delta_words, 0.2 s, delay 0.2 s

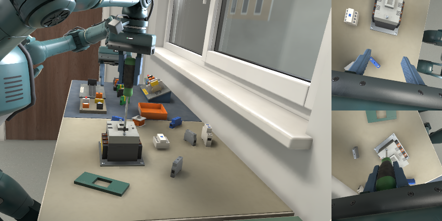R -77 160 758, 0 100 0, -98 0 17, 29. L -150 227 983, 11 89 -45, -97 -1 -24, 68. Base. Camera 402, 4 29 96, 99 -12 0

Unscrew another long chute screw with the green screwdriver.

R right 1 near 1 cw 53 close 29 L right 0
